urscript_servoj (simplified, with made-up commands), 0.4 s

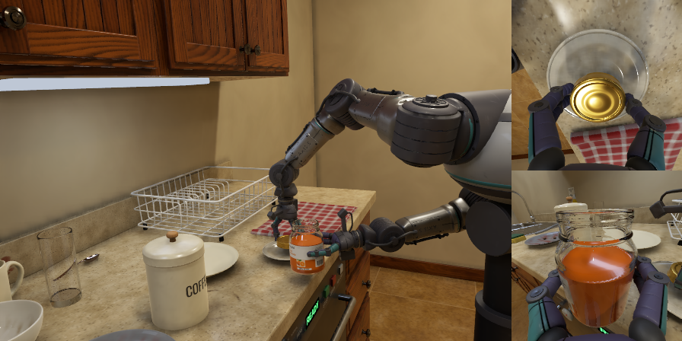R joints 33 -16 96 59 32 -5 -90, 241 283 77, 21 97 -7, 98 -22 0, 63, tips 0 -37 96, 8 38 97, -8 37 97. L joints 104 -8 -34 81 58 -43 158, 374 275 39, 0 0 -100, 88 48 0, 53, tips 0 34 96, 8 -29 96, -8 -31 96. Torso joints 458. Camera -458 602 408, 94 -29 -21, -30 -95 -6
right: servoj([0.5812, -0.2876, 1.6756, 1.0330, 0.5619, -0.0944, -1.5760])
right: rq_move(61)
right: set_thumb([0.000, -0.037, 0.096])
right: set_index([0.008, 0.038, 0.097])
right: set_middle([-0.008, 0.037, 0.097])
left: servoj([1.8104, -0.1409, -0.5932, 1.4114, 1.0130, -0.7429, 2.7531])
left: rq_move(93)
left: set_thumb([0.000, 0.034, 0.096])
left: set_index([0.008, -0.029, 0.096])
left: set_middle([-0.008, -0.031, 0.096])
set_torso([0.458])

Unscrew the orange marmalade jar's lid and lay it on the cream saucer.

right: servoj([0.5803, -0.2860, 1.6780, 1.0380, 0.5613, -0.0911, -1.5773])
right: rq_move(106)
right: set_thumb([0.000, 0.001, 0.087])
right: set_index([0.008, 0.005, 0.092])
right: set_middle([-0.008, 0.003, 0.091])
left: servoj([1.7587, -0.1252, -0.5843, 1.3656, 1.0200, -0.7241, 2.7605])
left: rq_move(139)
left: set_thumb([0.000, 0.013, 0.094])
left: set_index([0.008, -0.015, 0.094])
left: set_middle([-0.008, -0.013, 0.093])
